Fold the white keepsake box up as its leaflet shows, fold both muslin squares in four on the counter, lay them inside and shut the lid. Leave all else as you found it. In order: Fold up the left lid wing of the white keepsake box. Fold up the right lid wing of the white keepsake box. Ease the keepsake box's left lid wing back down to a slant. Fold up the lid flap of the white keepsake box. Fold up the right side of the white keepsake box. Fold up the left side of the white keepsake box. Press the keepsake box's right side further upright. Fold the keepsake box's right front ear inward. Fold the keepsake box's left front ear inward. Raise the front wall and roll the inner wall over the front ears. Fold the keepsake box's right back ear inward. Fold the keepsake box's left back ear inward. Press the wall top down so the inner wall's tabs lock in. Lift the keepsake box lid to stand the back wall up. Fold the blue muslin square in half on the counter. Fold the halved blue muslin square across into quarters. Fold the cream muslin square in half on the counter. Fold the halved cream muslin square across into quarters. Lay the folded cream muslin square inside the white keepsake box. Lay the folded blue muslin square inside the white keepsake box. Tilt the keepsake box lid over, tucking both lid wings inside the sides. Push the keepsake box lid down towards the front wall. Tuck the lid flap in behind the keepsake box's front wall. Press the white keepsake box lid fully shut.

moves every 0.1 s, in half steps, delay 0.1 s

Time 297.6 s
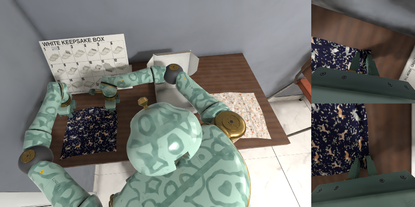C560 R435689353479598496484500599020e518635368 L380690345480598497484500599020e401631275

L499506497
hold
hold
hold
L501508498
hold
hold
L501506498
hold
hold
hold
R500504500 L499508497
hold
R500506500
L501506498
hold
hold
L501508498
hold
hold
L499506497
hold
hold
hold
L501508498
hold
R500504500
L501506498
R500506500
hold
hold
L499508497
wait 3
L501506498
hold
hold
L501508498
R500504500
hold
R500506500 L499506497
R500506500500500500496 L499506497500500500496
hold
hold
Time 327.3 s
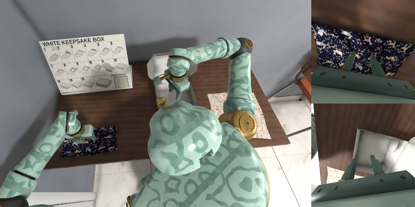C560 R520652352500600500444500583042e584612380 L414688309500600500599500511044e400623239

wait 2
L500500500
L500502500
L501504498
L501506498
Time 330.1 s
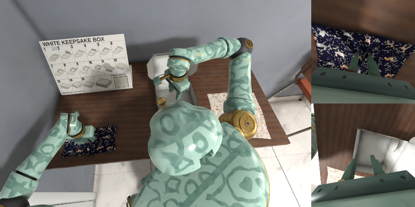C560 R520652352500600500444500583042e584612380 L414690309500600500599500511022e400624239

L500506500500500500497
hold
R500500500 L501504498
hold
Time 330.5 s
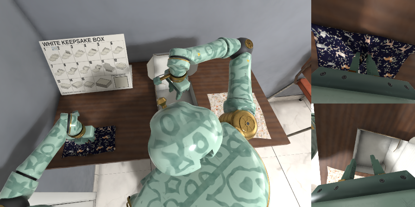C560 R520652352500600500444500583042e584612380 L415690309500600501599500511020e400625239

L498504499498500499495
hold
hold
L501504498
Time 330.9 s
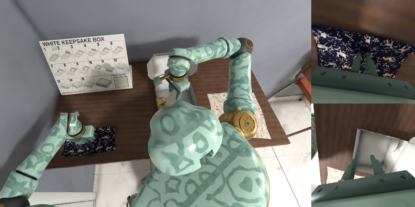C560 R520652352500600500444500583042e584612380 L414690309501600500599500510015e400624239

L501504498500500500496
hold
L500506500500500500497
hold
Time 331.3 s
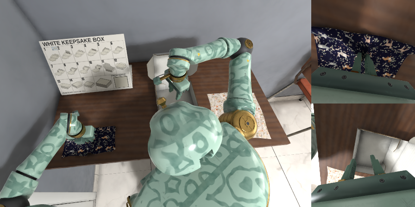C560 R520652352500600500444500583042e584612380 L415690309500600500599500510007e400624239

L501504498500500500495
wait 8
L499506497
hold
hold
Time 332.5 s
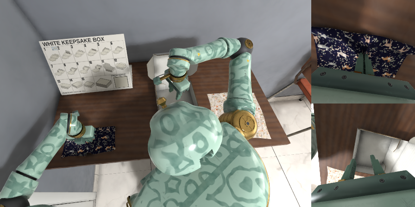C560 R520652352500600500444500583042e584612380 L415690309500600500599500510002e400625239

L500498500
L501496498
L501492498
L501484498
L503480499
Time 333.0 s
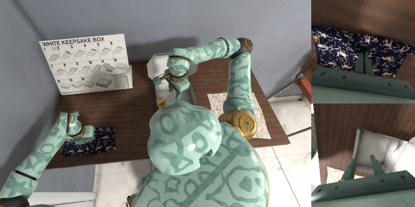C560 R520652352500600500444500583042e584612380 L415689309500600500599500511002e400624239

L503480499
L502482501
L502482501
L503480499
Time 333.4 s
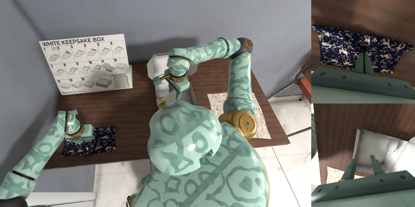C560 R520652352500600500444500583042e584612380 L415686309500600500599500510002e400622238

L503480499
L503484499
L500490500
L500494500
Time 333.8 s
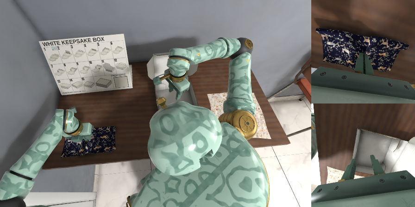C560 R520652352500600500444500583042e584612380 L415682309500600500599499511002e401621238

hold
hold
hold
L501502498
L501506498
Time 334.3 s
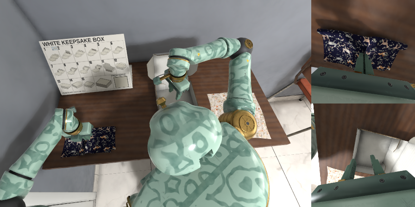C560 R520652352500600500444500583042e584612380 L415681309500600500599500510002e401620238

L500510500
L500514500
L501514498
L499514497
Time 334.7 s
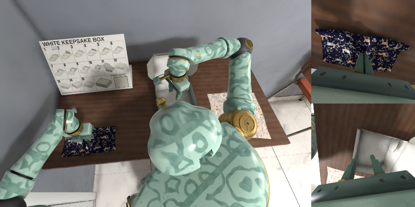C560 R520652352500600500444500583042e584612380 L415683310500600500599500510002e401621239

L499514497
L500514500
L500514500
L500514500
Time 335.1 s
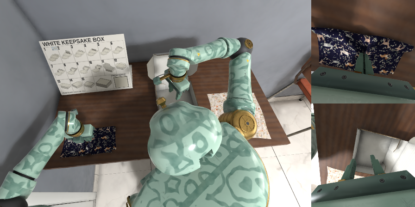C560 R520652352500600500444500583042e584612380 L415687309500600500599500511002e400623239

L501512498
L501508498
hold
hold
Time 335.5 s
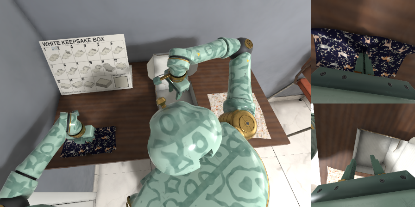C560 R520652352500600500444500583042e584612380 L415689309500600500599500511002e400624239

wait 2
L500500500
hold
L501502498
L501502498500500500510
L500500500500500500507
hold
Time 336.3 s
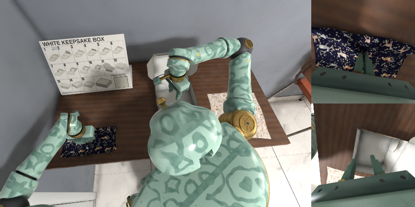C560 R520652352500600500444500583042e584612380 L415690309500600500599500510012e400625239

L501500498500500500506
L501500498
hold
L500502500
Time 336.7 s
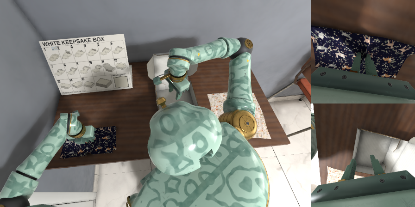C560 R520652352500600500444500583042e584612380 L415690309500600500599500510014e400625239

hold
L501500498
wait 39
L500502500
hold
L501500498
hold
L500500500500500500506
hold
